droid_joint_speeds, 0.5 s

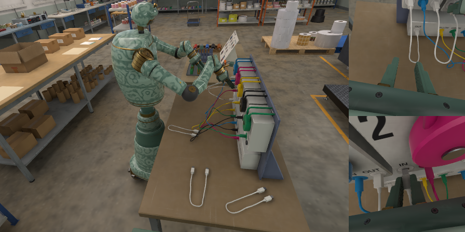R joints 59 31 -54 101 63 -114 99, 585 -205 1070, 62 -16 -77, -24 -97 1, 15. L joints 60 21 -62 125 72 -117 90, 447 9 1107, 59 -30 -75, -47 -88 -2, 32. Torso joints 410. Base. Camera 135 -1315 1674, 5 81 -58, 99 -9 -5

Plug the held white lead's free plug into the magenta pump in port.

[-0.02, 0.01, 0.01, 0.08, 0.08, -0.10, 0.06, 1.00, 0.00, 0.00, 0.00, 0.03, 0.01, -0.02, 0.03, 0.71, 0.000, 0.002, 0.000, 0.002]
